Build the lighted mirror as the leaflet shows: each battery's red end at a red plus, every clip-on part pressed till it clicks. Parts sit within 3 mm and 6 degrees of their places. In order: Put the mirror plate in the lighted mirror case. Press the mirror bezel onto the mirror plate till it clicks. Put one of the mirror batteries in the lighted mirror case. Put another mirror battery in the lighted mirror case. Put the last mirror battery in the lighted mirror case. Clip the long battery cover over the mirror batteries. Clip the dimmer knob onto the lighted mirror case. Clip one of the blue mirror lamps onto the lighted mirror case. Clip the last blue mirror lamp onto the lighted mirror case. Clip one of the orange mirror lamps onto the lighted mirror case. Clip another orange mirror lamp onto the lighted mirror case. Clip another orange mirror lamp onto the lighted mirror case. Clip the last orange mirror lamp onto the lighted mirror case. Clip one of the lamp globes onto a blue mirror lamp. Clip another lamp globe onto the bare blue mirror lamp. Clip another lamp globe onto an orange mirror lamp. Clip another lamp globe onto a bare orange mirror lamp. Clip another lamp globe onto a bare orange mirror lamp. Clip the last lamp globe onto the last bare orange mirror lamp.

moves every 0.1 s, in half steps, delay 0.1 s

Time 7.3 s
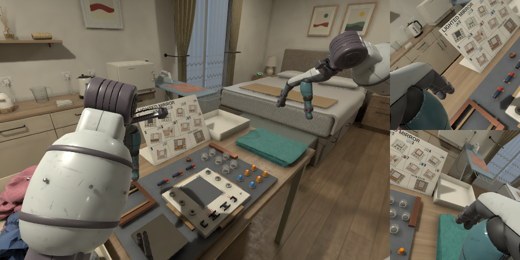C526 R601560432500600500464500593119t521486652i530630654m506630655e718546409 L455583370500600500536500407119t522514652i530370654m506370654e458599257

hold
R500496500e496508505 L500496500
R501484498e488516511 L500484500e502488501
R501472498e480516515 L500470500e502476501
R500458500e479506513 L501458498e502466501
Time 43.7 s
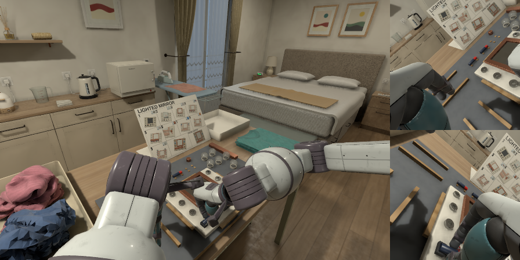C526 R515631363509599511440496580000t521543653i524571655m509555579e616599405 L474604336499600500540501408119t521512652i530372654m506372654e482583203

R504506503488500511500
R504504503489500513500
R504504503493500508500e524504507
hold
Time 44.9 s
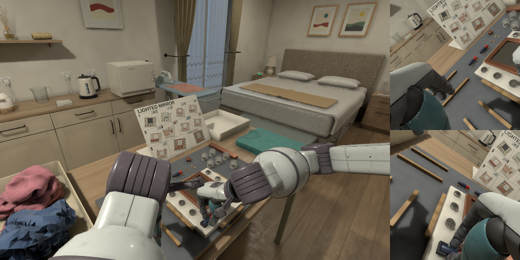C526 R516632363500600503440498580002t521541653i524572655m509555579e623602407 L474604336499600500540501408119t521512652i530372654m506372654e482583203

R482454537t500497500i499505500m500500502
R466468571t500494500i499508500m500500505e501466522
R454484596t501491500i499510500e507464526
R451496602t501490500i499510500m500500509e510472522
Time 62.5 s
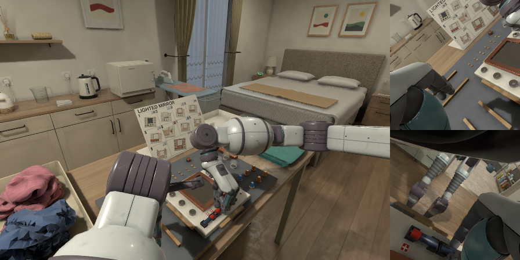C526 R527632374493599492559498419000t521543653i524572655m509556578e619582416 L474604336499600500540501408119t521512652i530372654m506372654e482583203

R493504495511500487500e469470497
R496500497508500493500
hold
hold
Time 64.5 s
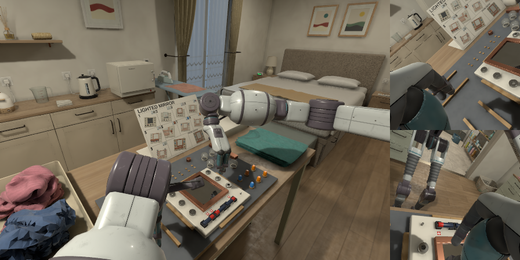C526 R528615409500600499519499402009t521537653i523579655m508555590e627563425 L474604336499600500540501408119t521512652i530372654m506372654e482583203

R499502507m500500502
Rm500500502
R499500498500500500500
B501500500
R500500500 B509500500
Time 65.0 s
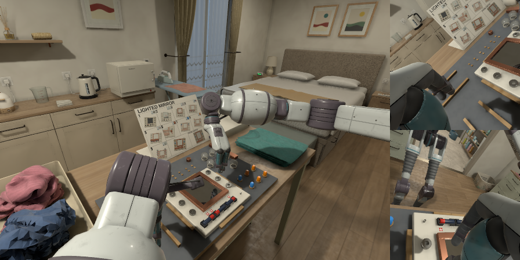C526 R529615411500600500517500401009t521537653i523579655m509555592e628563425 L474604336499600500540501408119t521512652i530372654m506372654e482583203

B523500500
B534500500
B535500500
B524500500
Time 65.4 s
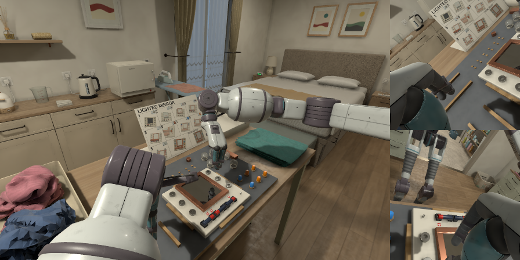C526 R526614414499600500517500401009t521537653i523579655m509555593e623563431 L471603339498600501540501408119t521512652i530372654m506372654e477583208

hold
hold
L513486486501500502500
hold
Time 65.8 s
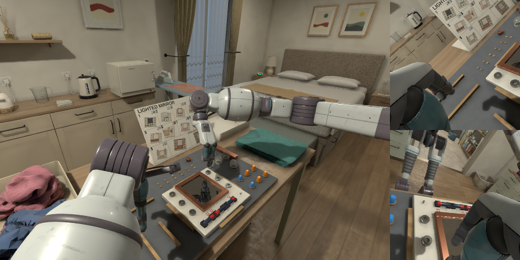C526 R518616422500600499517499401009t521537653i523579655m509555593e618563435 L464604347500600500540500408119t521512652i530372654m506372654e472583213

hold
hold
L498502501
hold
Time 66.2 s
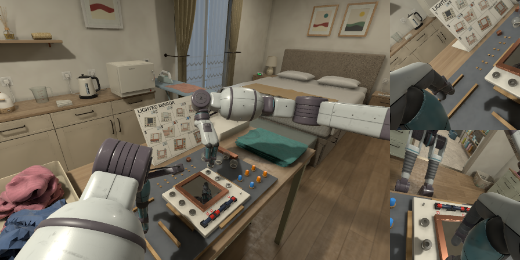C526 R519616421500600499517499401009t521537653i523579655m509555593e618563435 L464604347499600500540500408119t521512652i530372654m506372654e473583213

hold
hold
Ri500501500
Rt500491502i499513501m499501506
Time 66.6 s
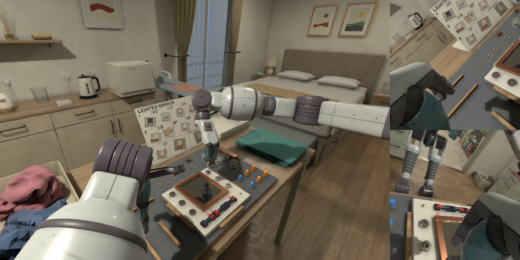C526 R519615421500600500517500401009t521537653i523579655m509555593e618563435 L465604346499600500540500408119t521512652i530372654m506372654e473583213

Rt499465501i498541496m498516528
Rt499439491i501564485m496557546
Rt498436481i505560479m498588535
Rt498452477i504541479m499588509
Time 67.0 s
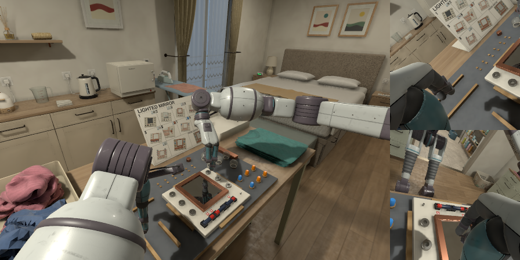C526 R519615421500600500517500401068t521505655i522617652m507571623e618563435 L464604346499600500540500408119t521512652i530372654m506372654e473583213

Rt500475483i506520487
Rt502490491i504509493m501523491
Rt502496496m500507497
Rt501498497i501501499
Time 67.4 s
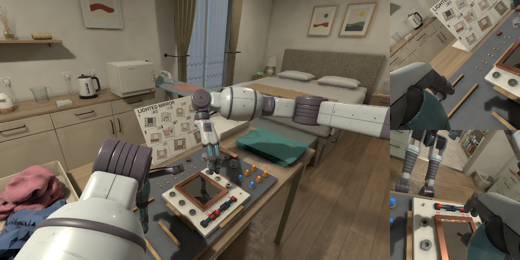C526 R519615421500600500517500401119t520458633i528658632m506656633e618563435 L464604346499600500540500408119t521512652i530372654m506372654e473583213

Rt500499498
R499500503t500508507i500497503m500497503
R501500511500504500500t500512511i500493507m500493507
R503502514500506500500t500512510i500490509m500490509
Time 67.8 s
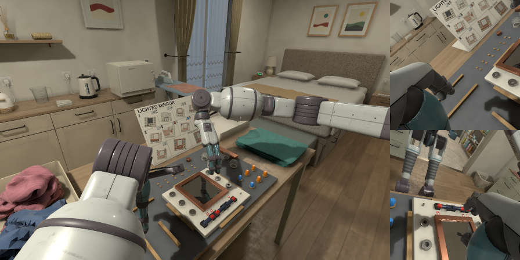C526 R519615421500600500517500401119t521457631i530659631m506660632e618563435 L464604346499600500540500408119t521512652i530372654m506372654e473583213

R504502516500508500500t500510507i500489510m500489510
R504502516500508500500t500509505i500489509m500489509
R503502519500506500500i500489508m500489508
R504504520500506500500t500504503i500489508m500489508
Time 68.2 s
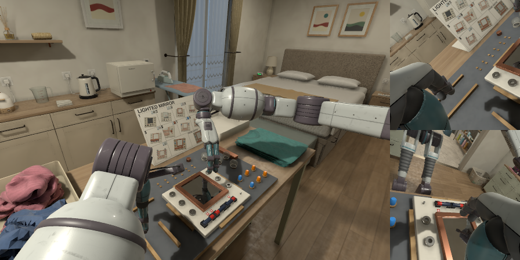C526 R520615424500600500512500401119t521471643i530647642m506648644e620563436 L464604346499600500540500408119t521512652i530372654m506372654e473583213

R504504525500510500500t500502502i500489508m500489507
R506502528500512500500t500502502i500488507m500488506
R507502530500512500500t500503502i500488505m500488503
R506504531500514500500t500506503i500488503m500489502
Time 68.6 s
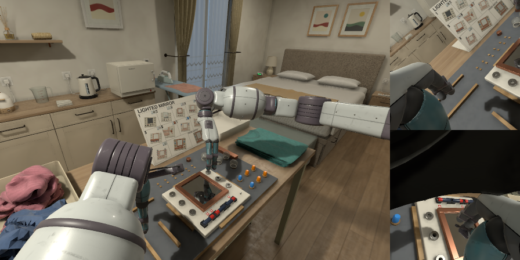C526 R521616430500600499504499400119t521477647i529631653m506632654e622563436 L464604346499600500540500408119t521512652i530372654m506372654e473583213

R506504531500514500500t500508504i500490501m500489500
R507504533500514500500t500510505i500491500m500489500
R507502535501512502500t500511504i500491500m500489500e515492506
R507504533501512502500t500512502i500490499m500489500
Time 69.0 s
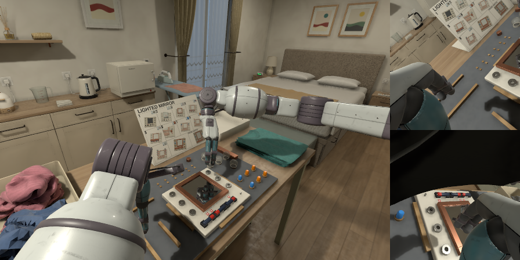C526 R522617437500600499494499400111t521485652i529617655m506617654e624564437 L464604346499600500540500408119t521512652i530372654m506372654e473583213

R507502533500514500500t500511501i500489500m500489500
R507506533502514499500t500510500i501490500m500489500
R505504534502514499500t500509499i501490500m500489500
R507504533500514500500t500510500i500489500m500489500
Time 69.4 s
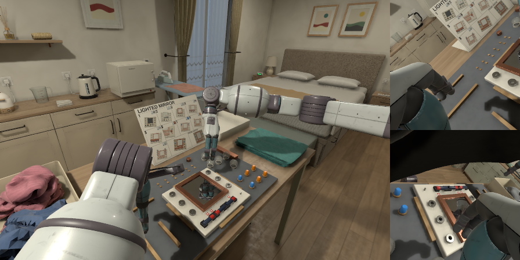C526 R524618444500600500484500401084t521500653i530604655m506604654e627563437 L464604346499600500540500408119t521512652i530372654m506372654e473583213

R507504533500514500500t500511500i500489500m500489500
R507504533501512502500t500511500i500489500m500490500
R507502533501512502500t500511500i500495500m500495500
R507504533500514500500t500511500i500496500m500497500
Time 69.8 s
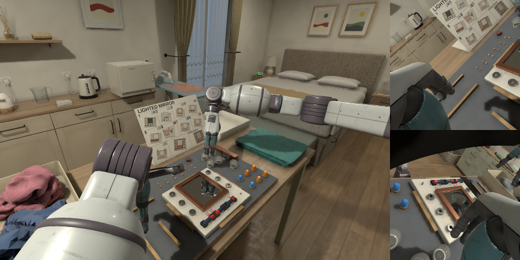C526 R525619450500600500476500403060t521511653i530592655m506592654e629563438 L464604346499600500540500408119t521512652i530372654m506372654e473583213

R507504533500514500500t500511500
R507504533500514500500t501500500i500499500e508494502
R507504533502512499500t500502500i500496500m500498500e508492502
R507504533502512499500t500502500i500499500m500499500e506494503
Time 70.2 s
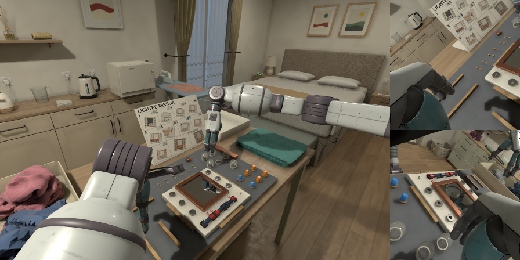C526 R526619458500600499465500406047t522521653i530589655m506589654e630563438 L464604346499600500540500408119t521512652i530372654m506372654e473583213

R507506533500514500500t500506500
R507502533501514502500t500501500
R507502533501514502500t500504500i500498500m500499500
R507506533500514500500i500501500m500501500
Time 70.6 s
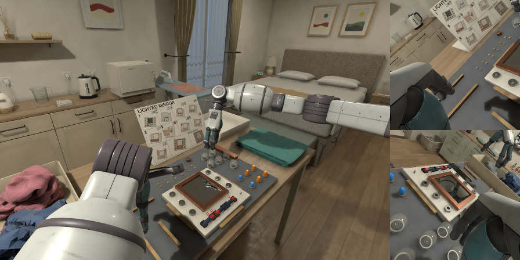C526 R528620465500600500456500410043t522525653i530587655m506588654e632562439 L464604346499600500540500408119t521512652i530372654m506372654e473583213

R507504533500514500500i500501500
R507504533502512499500m500501500
R507504533502512499500
R504504532500514500500
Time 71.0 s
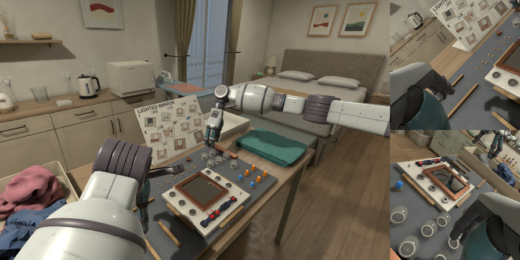C526 R529621472501600500448500415040t522528653i530588655m506588654e632563439 L464604346499600500540500408119t521512652i530372654m506372654e473583213

R507504533501514502500
R507504533501514502500
R507504533502514499500
R506506531502512499500
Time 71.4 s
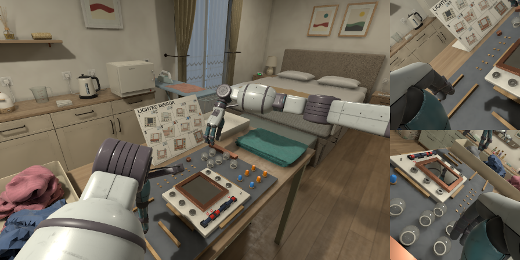C526 R531622479500600500439500421040t522528653i530588655m506588654e632563439 L464604346499600500540500408119t521512652i530372654m506372654e473583213

R506506531500512500500e498492501
R506508531500512500500
R506506531502512499500
R505510527502512499500
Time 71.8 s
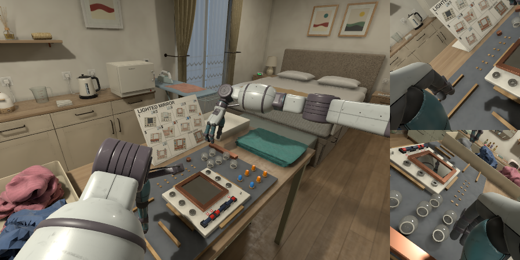C526 R532623484500600500433500426040t522528653i530588655m506588654e631562439 L464604346499600500540500408119t521512652i530372654m506372654e473583213

R505508527500512500500
R505510522501508502500
R502512512501504502500
R502516504
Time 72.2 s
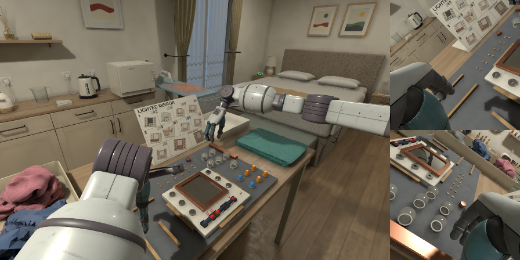C526 R533625490500600500428500431040t522528653i530588655m506588654e631562439 L464604346499600500540500408119t521512652i530372654m506372654e473583213

R500516500
R500512500
hold
R500502500
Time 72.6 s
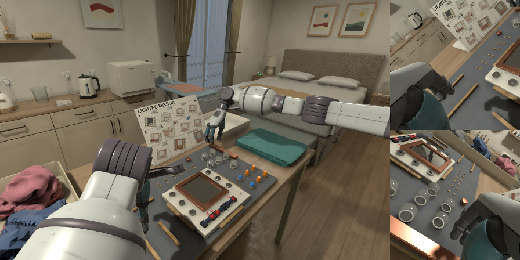C526 R533628490500600500427500431040t522528653i530588655m506588654e630564438 L464604346499600500540500408119t521512652i530372654m506372654e473583213

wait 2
R500506500
R498512501500502500500
hold
R500504500
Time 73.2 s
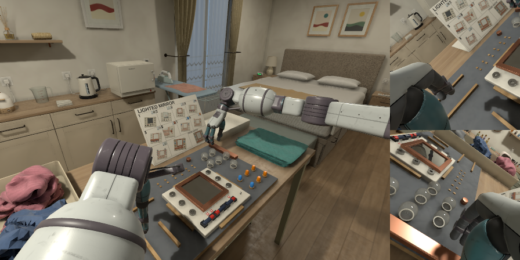C526 R533629490500600500427500431040t522528653i530588655m506588654e630564438 L464604346499600500540500408119t521512652i530372654m506372654e473583213

hold
hold
R500512500t500504500i500496500m500497500
R497524499t500506500i500495500m500495500
